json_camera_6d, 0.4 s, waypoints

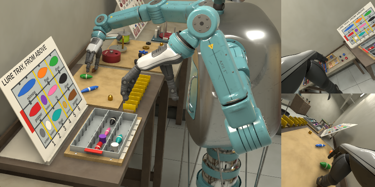R -216 -112 2084, -14 97 22, -34 16 -93, 46, tips 15 5 124, 15 89 125, 7 43 74. L 24 3 1130, -5 89 45, 100 5 2, 96, tips 15 12 123, 21 -106 124, 4 -106 125. Base. Camera 900, 5 -89 -45
{"right": {"position": [-0.216, -0.112, 2.084], "rotation": [0.931, 0.203, -0.303, -0.338, 0.165, -0.927], "gripper": 0.046, "thumb": [0.015, 0.005, 0.124], "index": [0.015, 0.089, 0.125], "middle": [0.007, 0.043, 0.074]}, "left": {"position": [0.024, 0.003, 1.130], "rotation": [0.009, -0.452, 0.892, 0.999, 0.051, 0.016], "gripper": 0.096, "thumb": [0.015, 0.012, 0.123], "index": [0.021, -0.106, 0.124], "middle": [0.004, -0.106, 0.125]}, "base": [0.000, 0.000, 0.000]}

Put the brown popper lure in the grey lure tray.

{"right": {"position": [-0.206, -0.145, 2.131], "rotation": [0.931, 0.201, -0.303, -0.360, 0.385, -0.850], "gripper": 0.046, "thumb": [0.015, 0.005, 0.124], "index": [0.015, 0.089, 0.125], "middle": [0.006, 0.043, 0.073]}, "left": {"position": [0.024, 0.003, 1.130], "rotation": [0.009, -0.453, 0.892, 0.999, 0.051, 0.016], "gripper": 0.096, "thumb": [0.015, 0.012, 0.123], "index": [0.021, -0.106, 0.124], "middle": [0.004, -0.106, 0.125]}, "base": [0.000, 0.000, 0.000]}
